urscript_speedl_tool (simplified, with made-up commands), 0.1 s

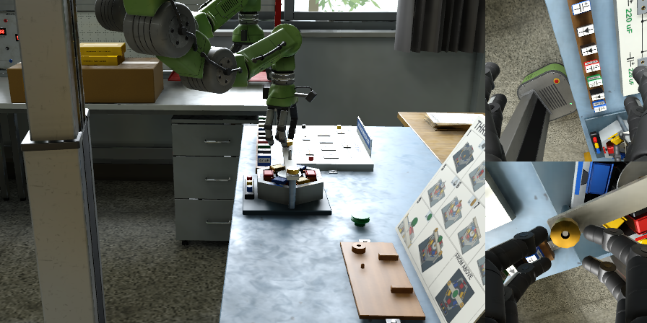R 102 453 1486, -1 100 0, -40 0 -92, 35, tips 18 -25 147, 18 25 147, -18 25 146, -18 -25 146. L 17 333 1773, 0 100 0, 95 0 -32, 126, tips 18 74 147, 18 -74 147, -18 -74 147, -18 74 147. Base. Camera 574, 0 33 94, 100 0 0

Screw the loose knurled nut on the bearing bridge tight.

right: speedl(in_tool([0.000, 0.000, 0.000, -0.01, 0.02, -0.12]), a=5)
right: rq_move(185)
right: set_thumb([0.000, 0.000, 0.000])
right: set_index([0.000, 0.000, 0.000])
right: set_middle([0.000, 0.000, 0.000])
right: set_ring([0.000, 0.000, 0.000])
left: speedl(in_tool([0.000, 0.000, 0.000, 0.00, 0.00, 0.00]), a=5)
left: rq_move(0)
left: set_thumb([0.000, 0.000, 0.000])
left: set_index([0.000, 0.000, 0.000])
left: set_middle([0.000, 0.000, 0.000])
left: set_ring([0.000, 0.000, 0.000])
set_base([0.000, 0.000, 0.00])
